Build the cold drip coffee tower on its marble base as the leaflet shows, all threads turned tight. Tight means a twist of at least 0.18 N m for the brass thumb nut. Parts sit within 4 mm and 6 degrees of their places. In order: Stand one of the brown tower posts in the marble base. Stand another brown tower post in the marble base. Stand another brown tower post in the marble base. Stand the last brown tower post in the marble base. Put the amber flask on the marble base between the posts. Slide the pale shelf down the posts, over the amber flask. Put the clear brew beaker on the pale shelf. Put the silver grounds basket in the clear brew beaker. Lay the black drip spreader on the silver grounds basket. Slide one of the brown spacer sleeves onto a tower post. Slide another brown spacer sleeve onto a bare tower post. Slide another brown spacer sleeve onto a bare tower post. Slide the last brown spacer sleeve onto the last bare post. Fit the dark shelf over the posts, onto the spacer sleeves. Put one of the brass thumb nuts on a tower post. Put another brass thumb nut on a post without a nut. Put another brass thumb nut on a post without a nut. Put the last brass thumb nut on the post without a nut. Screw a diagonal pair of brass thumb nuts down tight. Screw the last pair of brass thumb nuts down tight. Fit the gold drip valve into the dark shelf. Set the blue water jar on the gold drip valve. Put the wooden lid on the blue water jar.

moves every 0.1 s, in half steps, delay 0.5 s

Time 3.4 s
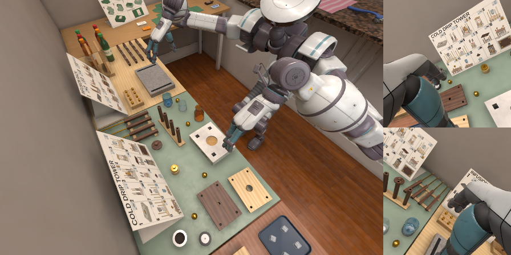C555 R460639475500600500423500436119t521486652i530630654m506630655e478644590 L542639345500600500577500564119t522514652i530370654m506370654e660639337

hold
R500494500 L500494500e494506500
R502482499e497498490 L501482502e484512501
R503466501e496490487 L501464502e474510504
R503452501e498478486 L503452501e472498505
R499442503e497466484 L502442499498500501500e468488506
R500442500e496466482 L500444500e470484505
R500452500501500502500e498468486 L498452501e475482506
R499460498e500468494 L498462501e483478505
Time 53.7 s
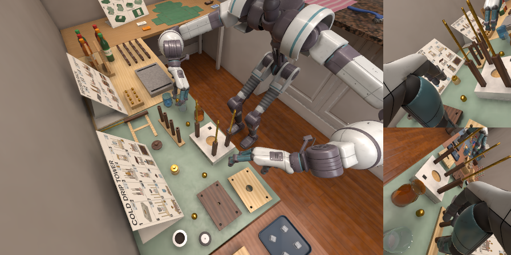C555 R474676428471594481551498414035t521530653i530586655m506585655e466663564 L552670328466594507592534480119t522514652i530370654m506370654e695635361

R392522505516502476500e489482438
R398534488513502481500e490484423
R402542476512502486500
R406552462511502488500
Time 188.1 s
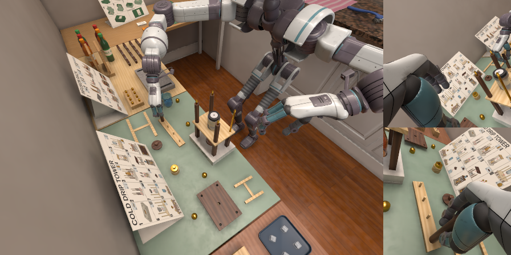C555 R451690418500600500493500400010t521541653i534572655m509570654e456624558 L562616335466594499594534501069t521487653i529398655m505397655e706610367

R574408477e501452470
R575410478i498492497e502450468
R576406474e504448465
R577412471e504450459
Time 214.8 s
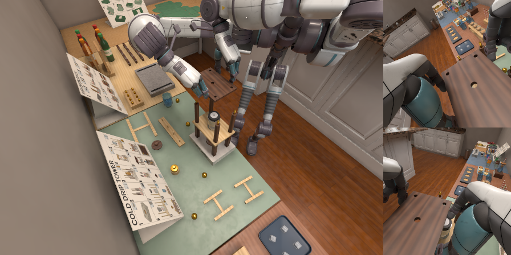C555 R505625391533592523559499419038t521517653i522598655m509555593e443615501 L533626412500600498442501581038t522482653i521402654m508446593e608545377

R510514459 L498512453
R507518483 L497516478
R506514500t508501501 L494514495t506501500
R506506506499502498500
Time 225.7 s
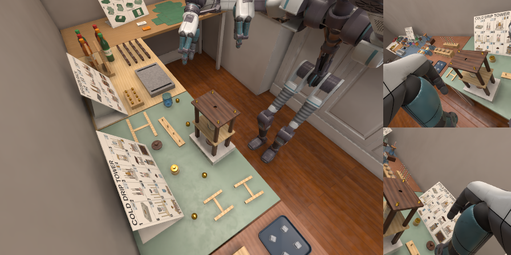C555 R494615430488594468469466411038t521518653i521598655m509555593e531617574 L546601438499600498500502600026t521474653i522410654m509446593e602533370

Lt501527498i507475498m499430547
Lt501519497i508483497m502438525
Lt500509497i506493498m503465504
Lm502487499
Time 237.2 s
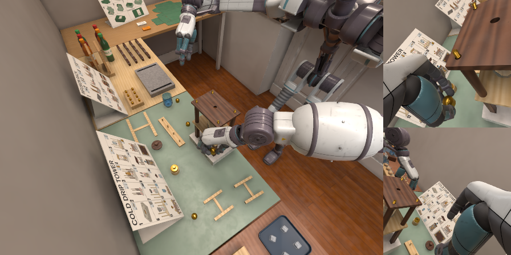C555 R491616430489594467470466411038t521518653i521598655m509555593e530617573 L518657341499600500597501476015t522460653i534423654m508425654e652580309

L508444531
L506458544501500502500
L500484554e492478509
L498514555503500501500e487492506
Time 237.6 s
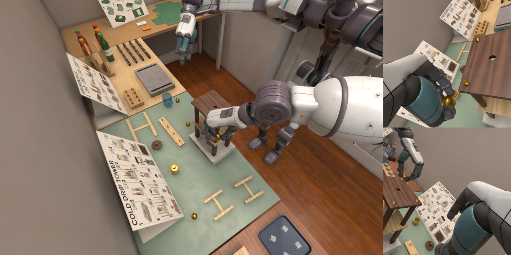C555 R491616430489594467470466411038t521518653i521598655m509555593e530618573 L521637344499600500597501476015t522460653i534423654m508425654e656571310

L497520537e487500504
L498508515e496500501
hold
hold
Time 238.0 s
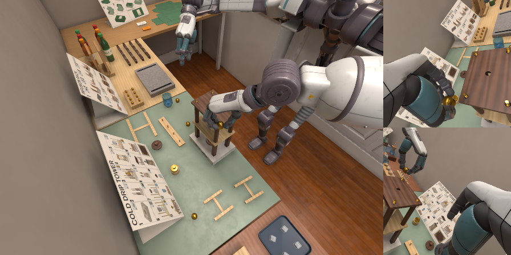C555 R491616430489594468470466411038t521518653i521598655m509555593e530617573 L523626350499600500597501476015t522460653i534423654m508425654e658566310

hold
Li498510497
L500502500
L499508498
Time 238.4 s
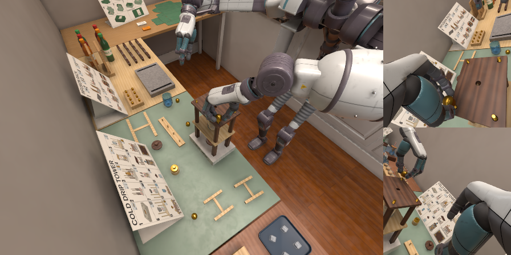C555 R491616430489594467470466411038t521518653i521598655m509555593e530618573 L522628358498600501597502476015t522460653i534423654m508425654e656565311

L499514498502500499500
L500516500
L500514500
L500512500
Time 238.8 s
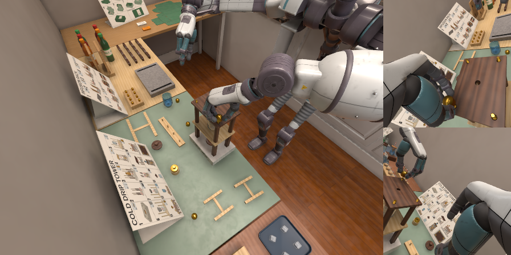C555 R491616430489594467470466411038t521518653i521598655m509555593e530618573 L523628358498600501597502476015t522460653i534423654m508425654e656565311

L500512500
L500508500
L500504500
hold
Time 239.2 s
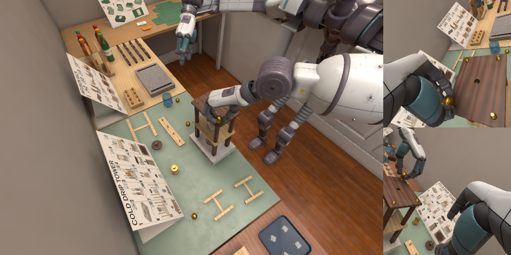C555 R491616430489594468470466411038t521518653i521598655m509555593e530618573 L522630358498600502597502476015t522460653i534423654m508425654e656566311

hold
Rt500499500i501501500m500500501
Rt500493501i503509501m499501512
Rt500484502i506519502m498512538
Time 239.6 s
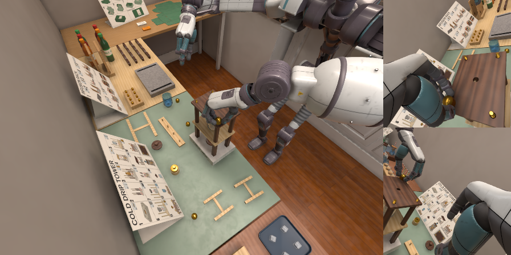C555 R491616430489594467470466411038t521518653i521598655m509555593e530618573 L522632358498600502597502476016t522460653i534423654m508426654e655567311

Rt500476500i506526499m499546556
Rt501481499i507521497m501571546
Rt500485497i507512497m502562522
Rt500491498
Rm501512500
Rm500504500
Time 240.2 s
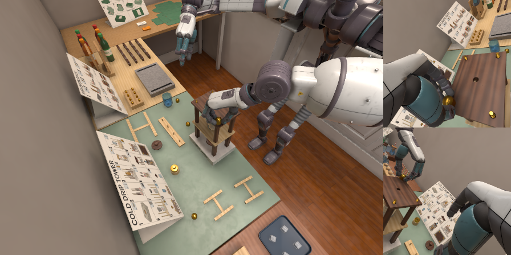C555 R491616430489594467470466411051t521510654i524609656m508555609e530618573 L522632358498600502597502476015t522460653i534423654m508426654e655567311

hold
Lt501493498i499505498m500503499
Lt500499500i500501500m500501500
Lt500501500i500499500m500499500
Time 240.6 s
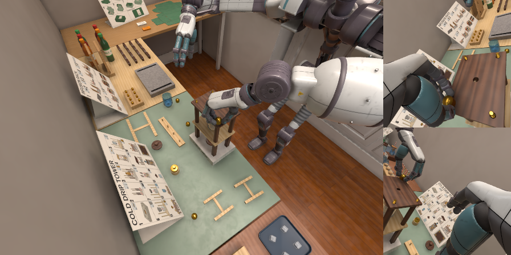C555 R491616430489594467470466411119t521488653i533629654m509626655e530618573 L522632358498600502597502476015t522460653i534423654m508426654e655567311

Li500499500
Lt500501500i500499500m500498500
Li500499500
Lt500505500i500495500m500494500
Lt500508500i499491500m500491500
Lt500507500i499493500
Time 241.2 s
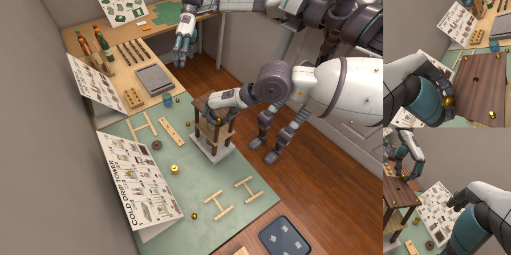C555 R491616430489594467470466411119t521486652i533629654m509630655e530618573 L522632358498600502597502476018t522462653i534422655m508425654e655567311

Li500497500
Lt500501500m501498500
hold
R500524494504498499500t500509502i500493501m500496500 L504484499
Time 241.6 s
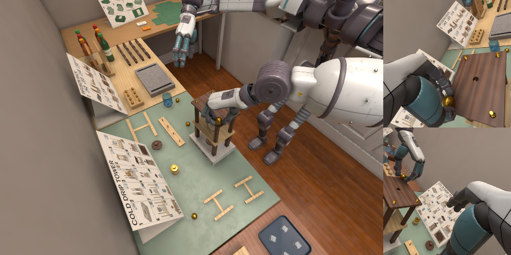C555 R491616430489594468470466411119t521486652i533629654m509630655e530618573 L522632358498600502597502476025t522465653i534418654m508421654e655567311

R499564484508494498500t500512502i500490501m500493500 L509454495501498502500e519476500
R496600474511490496500t500514501i500488501m500490500 L530440482500494506500
R495610472514490498500t500512500i500489500m500489500 L560450464500488515500
R497614471516490497500t500510500i500489500m500489500 L589476451502484520500
R499606469514490498500t500510500i501489500m500489500 L601480443503482522500e643518474
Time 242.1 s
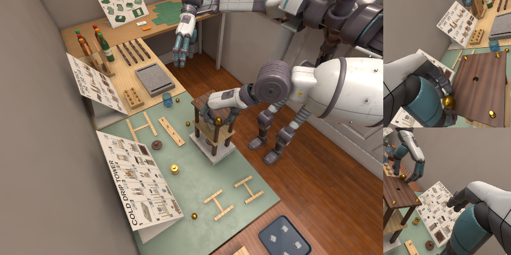C555 R491616430489594468470466411119t521486652i533629654m509630655e530618573 L522632358498600502597502476036t521470653i534413655m509414654e655567311

R499606469514488498500t500510500i501490500m501489500 L601478443503482522500e647524481
R497608471514490498500t500511500i500490500m501489500 L598478446503484522500e646530490
R493610473514490498500t500510500i500489500m500489500 L596480447503484522500
R495610472514490498500t500509500i500489500m500489500e492538456 L596482447500482521500
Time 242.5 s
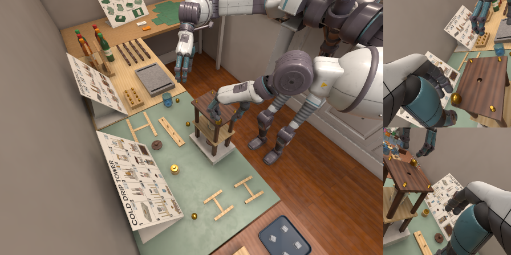C555 R490635426493596475475474407093t522503653i533614655m509618655e529623569 L530623353492600501598508482036t521470653i534413655m509414654e665564309

R497610471514490498500t500508500i500495500m500489500e492534454 L577486457501486516500
R497608471516490497500t500502500i500495500m500494500 L541492477
R495612472516490497500t500502500m500495500
R491612471514490498500t500498500i500499500m500499500
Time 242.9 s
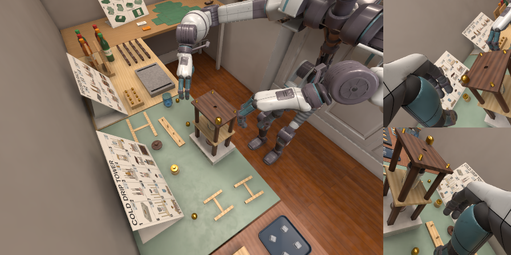C555 R490657420496599484482483403067t522515653i534601655m509604655e527632561 L550618342475597501597525494036t521470653i534413655m509414654e694569305

R493590479510492499500t500503499i500498499m500497499
R499546490t500501500i500499500m500499500 L500500500
Rt500501500m500499500
Rt500505500i500498500m500497500
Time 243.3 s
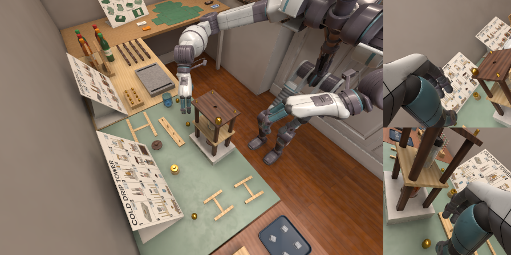C555 R490679415499600494489494401049t522523653i534592655m509593655e526639552 L563615335466594499594534501036t521470653i534414655m509414654e716577307

Rt500501500i500501500m500499500
Rt500501500i500501500
Ri500501500m500501500
Rm500501500
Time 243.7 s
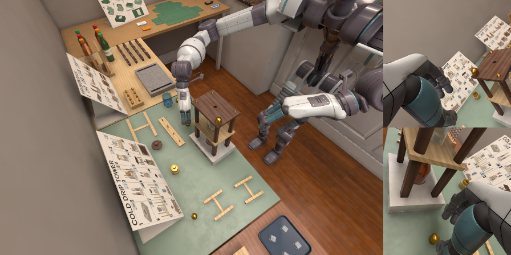C555 R489694411501600500494500400046t522524653i534590654m509591654e525646544 L561616335467594499594534501036t521470653i534414655m509414654e716576306

L500500500
hold
hold
hold
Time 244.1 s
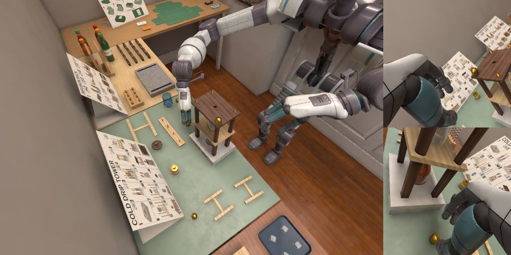C555 R489693411500600500494500400044t522526653i534590655m509589654e526646544 L562616335466594499594534501036t521470653i534414655m509414654e716576306

R498534501
R498566501
R501584502e511524496
R498568501
R500542500
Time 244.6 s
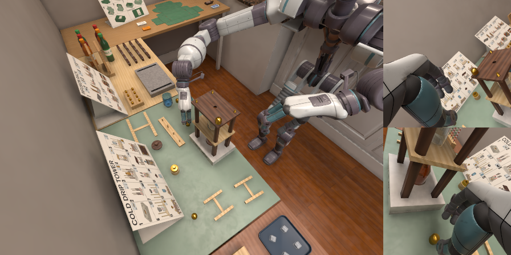C555 R489693411500600500494500400044t522526653i534590654m509590655e526646544 L562616335466594499594534501036t521470653i534414655m509414654e716576306

hold
L500500500
Rt500502500i500499500m500498500
Rt500505500i500495500m500495500
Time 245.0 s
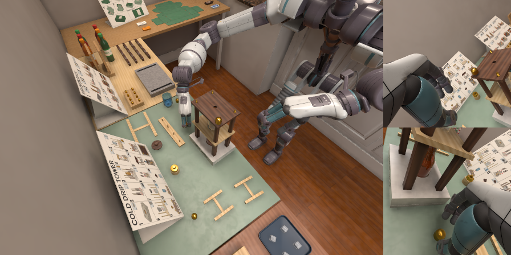C555 R489703411500600500494500400044t522526653i534590654m509590655e527649544 L562616335466594499594534501036t521470653i534414655m509414654e716576306

Rm500495500
Rt500505500i500495500m500495500
Rt500504500i500495500m500495500
Rt500504500i500495500m500495500
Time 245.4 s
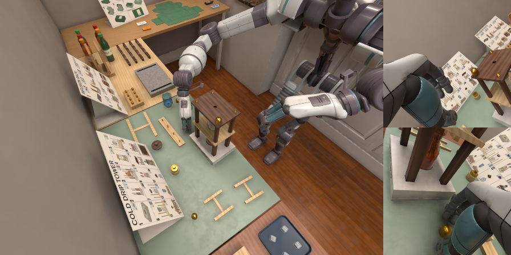C555 R489709411500600500493500400044t522525653i534590654m509590655e528651543 L562616335466594499594534501036t521470653i534414655m509414654e716576306

Rt500504500i500495500m500495500
Rt500505500i500495500m500495500
Rt500505500i500495500m500495500
Rt500505500i500495500m500495500
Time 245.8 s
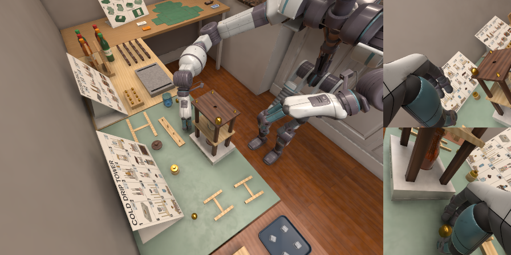C555 R489709412500600500493500400035t522530653i534585654m509585655e528651543 L561616335466594499594534501036t521470653i534414655m509414654e716576306

Rt500505500i500495500m500495500
Rt500501500i500495500m500500499
Rt500507498i499498499m500497498
Rt501514496i499496498m499494497
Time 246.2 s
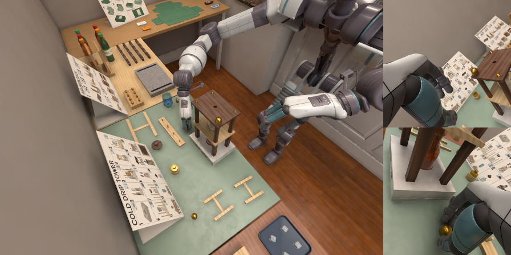C555 R489708412500600500493500400025t522534653i534579655m509579655e528651543 L562616335466594499594534501036t521470653i534414655m509414654e716576306

Rt501519494i498494497m499492497
Rt501517495
Ri499492498m500491497
hold
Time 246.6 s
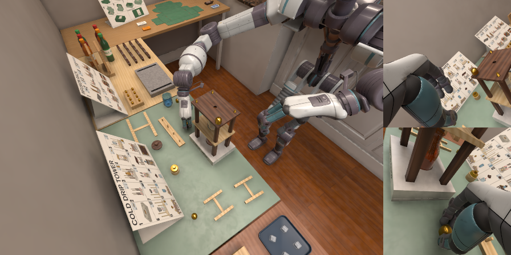C555 R489708411500600500493500400019t522536654i534574655m509575655e528651543 L562616335466594499594534501036t521470653i534414655m509414654e716576306

hold
hold
hold
hold
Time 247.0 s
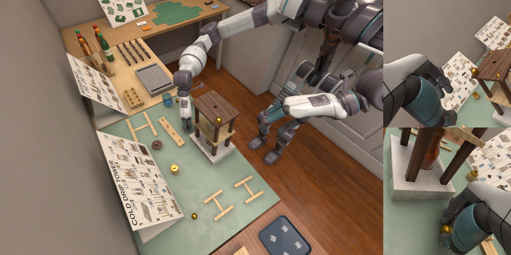C555 R489709412500600500493500400016t522538653i533575654m509575654e528651543 L561616335466594499594534501036t521470653i534414655m509414654e716576306

R503500501
hold
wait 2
R499462496
R498426492
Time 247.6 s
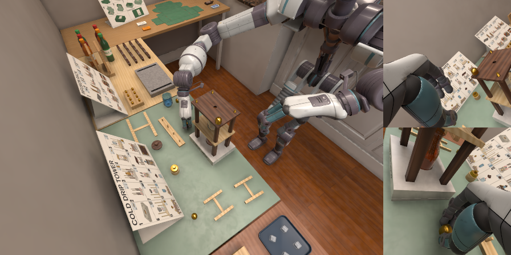C555 R489709411500600499493499400016t522538653i534574655m509575655e528651543 L562616335466594499594534501036t521470653i534414655m509414654e716576306

R492396482
R492396473
R489392466
R489394464e471462463
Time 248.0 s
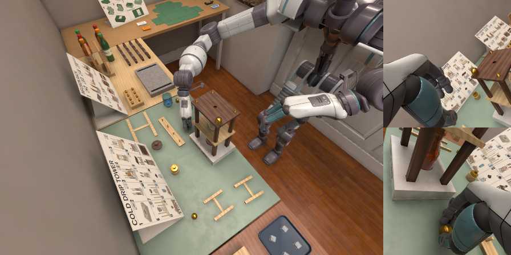C555 R489708412500600499493499400016t522538653i534574655m509575655e528651544 L562616335466594499594534501036t521470653i534414655m509414654e716576306

R487394464
R489394466
R489394466
R489394466
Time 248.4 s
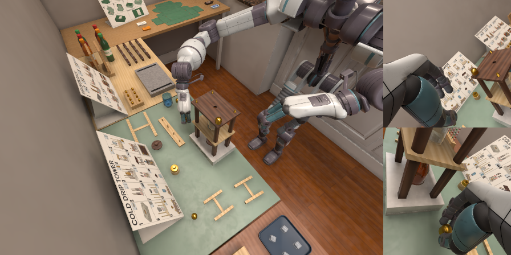C555 R488691409500600499493499400016t522538653i534574655m509575655e525646541 L562616335466594499594534501036t521470653i534414655m509414654e716576306

R487394464498500501500
R490394463e477454453
R495392464e478450450
R504392465e481450452
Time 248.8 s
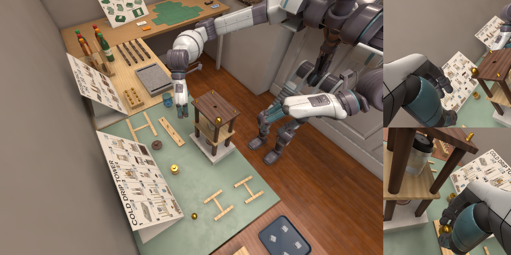C555 R486670402500600499494500400016t522538653i534574655m509575655e519639533 L561616335466594499594534501036t521470653i534414655m509414654e715576306

R519408469
R538426473
R560446479498500501500
R577462484
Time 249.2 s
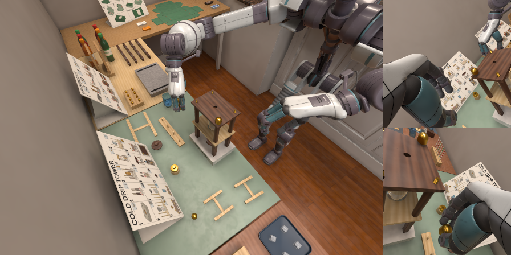C555 R484649395500600499494499400016t522538653i534574655m509575655e515631523 L561616335466594499594534501036t521470653i534414655m509414654e715576306

R574486489
R558504492497500499500
R532512494
hold
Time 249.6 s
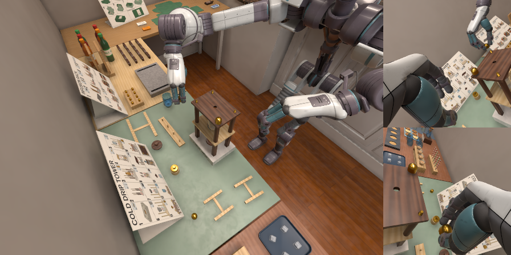C555 R487631388500600499494499400016t522538653i534574655m509575655e512623515 L561616335467594499594533501036t521470653i534414655m509414654e715576306

R500500500
hold
hold
R500506500
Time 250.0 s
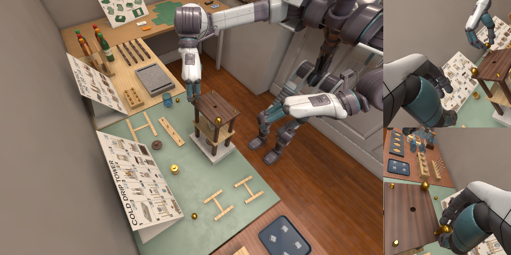C555 R501626386499600497493497400016t522538653i534574655m509575655e512623514 L562616335466594499594534501036t521470653i534414655m509414654e716576306

R500514500502500499500
R498518501
R498514501
R500512500
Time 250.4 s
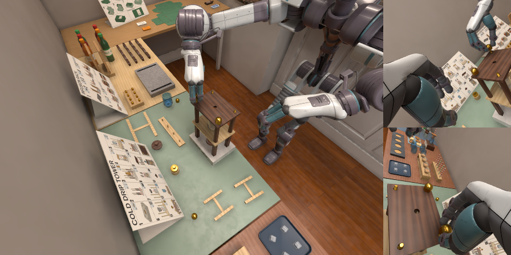C555 R503627385500600497493497400016t522538653i534574655m509575655e512624514 L561616335466594499594534501036t521470653i534414655m509414654e716576306

R500514500
R500514500
hold
hold
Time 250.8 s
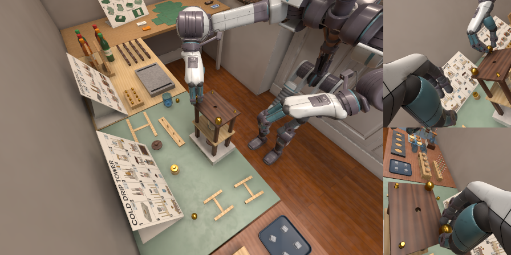C555 R503629386500600498494498400016t522538653i534574655m509575655e512624514 L562616335466594499594534501036t521470653i534414655m509414654e716576306

hold
hold
R500504500
R502494499500500500500
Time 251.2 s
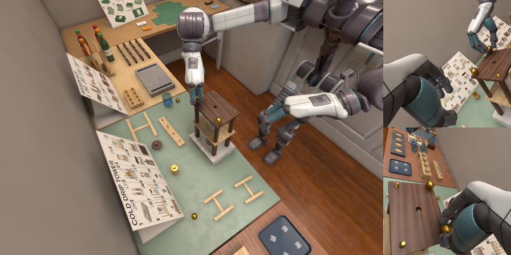C555 R503630386500600497493497400016t522538653i534574655m509575654e512625515 L562616335466594499594534501036t521470653i534414655m509414654e716576306

R502494499
hold
hold
hold
hold
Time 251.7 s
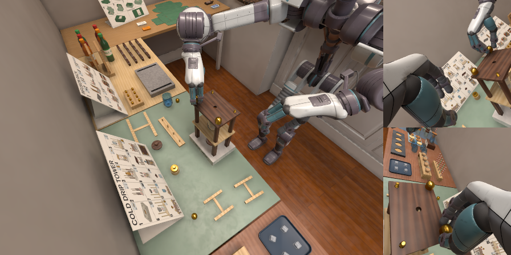C555 R503630386500600497493497400016t522538653i534574655m509575654e512625515 L562616335466594499594534501036t521470653i534414655m509414654e716576306

R497500499
R496502499
R496506499e499494504
R498510501
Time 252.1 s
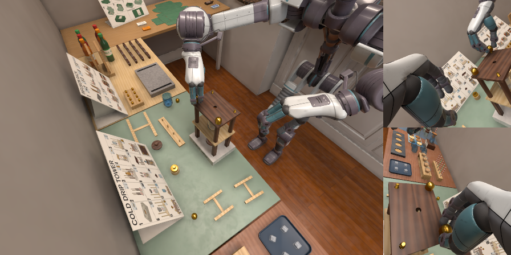C555 R503629386500600497493497400016t522538653i534574655m509575655e512624514 L561616335466594499594534501036t521470653i534414655m509414654e716576306

R501510502
R503512501
R500508500
hold
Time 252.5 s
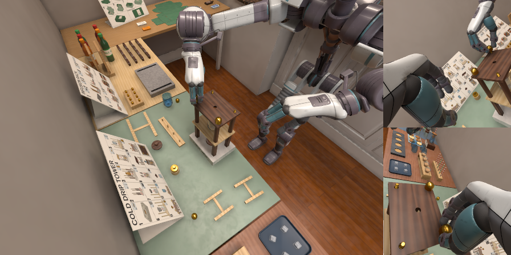C555 R503629385500600497493497400016t522538653i534574655m509575655e512624514 L561616335466594499594534501036t521470653i534414655m509414654e716576306

hold
Rt502516496i498492497
hold
Rt501508498i499496498m500495498
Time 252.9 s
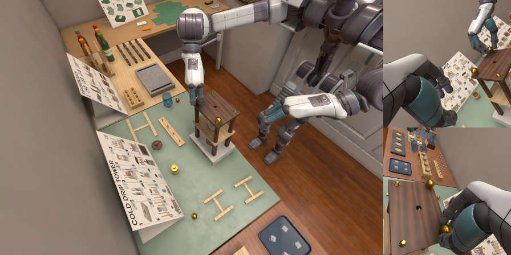C555 R503631386500600497493497400016t522538653i534574655m509575655e512624516 L562616335466594499594534501036t521470653i534414655m509414654e716576306

Rt500501500i501500500m500501500
Rt500500499i500501500
Rt500499500m500501500
Ri500501500m500501500
Rt500499500i500502500m500501500
Rt500496500i500506500m500505500
Rt500491500i500510500m500511500
Rt500493500m500509500
Rt500497500i500505500m500505500
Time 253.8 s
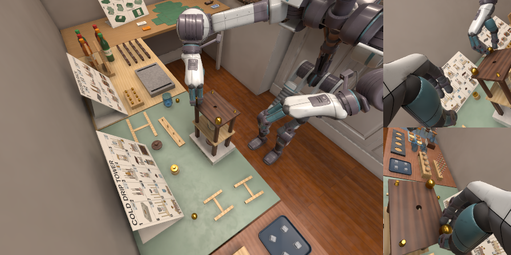C555 R502631386500600497493497400020t522536653i534575654m509576655e512625516 L562616335466594499594534501036t521470653i534414655m509414654e716576306

Rt500501500
hold
R499484504 L486516490502494499500t500504500i500497500m500496500
R497454511498502501500 L462544472503486495500i500496500
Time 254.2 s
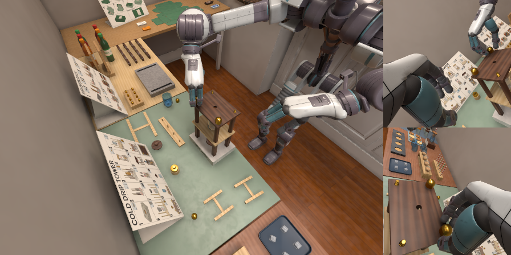C555 R502631386500600497493497400033t522530653i534583654m509584655e512625516 L561616335466594499594534501036t521470653i534414655m509414654e716576306

R492440534494506502500 L441570460503480491500
R484456570486512502500 L432580457503478491500
R479474599480516504500 L430580457503478491500e419506490
R478480616478518503500 L432576458501478491500e418502492
R480478615478518505500 L434572458501476491500
